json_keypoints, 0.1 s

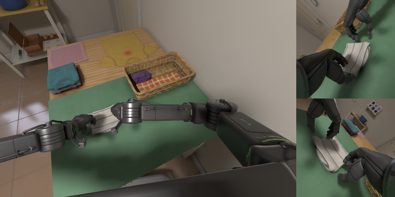R 422 84 851, 3 2 -100, 81 58 4, 34, tips 12 16 104, 18 63 105, 3 62 106, -10 63 102, -24 64 92. L 389 211 851, 4 -1 -100, -94 33 -4, 34, tips 13 -16 105, 18 -63 105, 3 -63 105, -11 -63 102, -23 -64 92. Base. Head -8 55. Camera 125 -8 1412, 57 -8 -82, -14 -99 0
{"right": {"points": [418.4, 81.3, 970.7, 399.9, 68.4, 849.8, 444.0, 99.8, 851.9], "thumb": [12.5, 15.8, 104.1], "index": [17.8, 62.7, 105.3], "middle": [3.5, 62.5, 105.6], "ring": [-10.4, 63.1, 102.3], "little": [-23.5, 64.2, 91.9]}, "left": {"points": [384.9, 211.9, 970.9, 363.5, 219.7, 849.9, 414.7, 201.6, 851.9], "thumb": [12.5, -16.0, 104.6], "index": [17.6, -63.0, 105.3], "middle": [3.2, -63.2, 104.9], "ring": [-10.5, -63.2, 102.4], "little": [-23.3, -64.2, 91.7]}, "base": [0.0, 0.0, 0.000], "head": [-0.139, 0.958]}

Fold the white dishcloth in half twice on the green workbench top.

{"right": {"points": [430.1, 69.4, 983.0, 413.3, 56.1, 861.8, 455.7, 90.4, 864.5], "thumb": [12.7, 15.9, 104.1], "index": [18.1, 62.8, 105.3], "ring": [-10.7, 63.2, 101.6], "little": [-24.2, 63.7, 91.8]}, "left": {"points": [386.1, 222.8, 983.1, 366.0, 230.4, 861.9, 416.9, 210.0, 864.6], "thumb": [12.5, -16.2, 104.6], "index": [17.6, -63.0, 105.2], "middle": [3.2, -63.1, 104.9], "ring": [-10.5, -62.6, 102.4], "little": [-23.2, -64.3, 91.7]}, "base": [0.0, -0.1, 0.000]}
